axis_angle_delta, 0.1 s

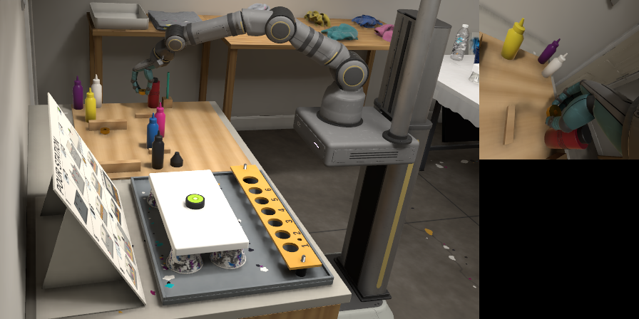R 667 -192 79, 0 0 -100, 76 -65 0, 20, tips 13 21 104, 18 54 105, 4 54 105. Base. Camera 878 1548 741, -27 -85 -45, -96 26 10

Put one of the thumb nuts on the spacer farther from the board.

position: -2.0 4.3 1.9; rotation: 0.00 0.00 1.00 11.9; gripper: 0.6; thumb: 0.1 1.4 -0.3; index: -0.1 -0.8 -0.3; middle: 0.0 -0.4 -0.1
base: 0.0 0.0 0.0
